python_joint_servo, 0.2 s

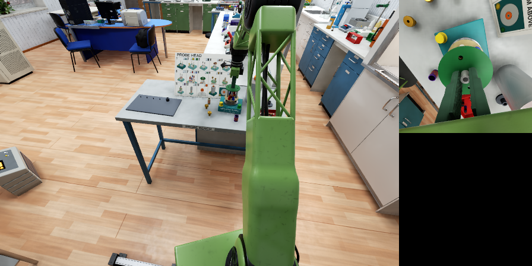R joints 16 41 84 0 55 -78, 918 -246 153, 0 0 -100, 88 -47 0, 14. Torso joints 633. Base. Camera 21 176 679, 71 -16 -69, -22 -97 0
arm.servo_j([0.279, 0.719, 1.463, 0.000, 0.959, -1.361])
arm.gripper.move(0.014)
torso.move(0.633)
base.move(0.000, 0.000, 0.000)

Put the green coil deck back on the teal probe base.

arm.servo_j([0.279, 0.722, 1.467, 0.000, 0.951, -1.361])
arm.gripper.move(0.009)
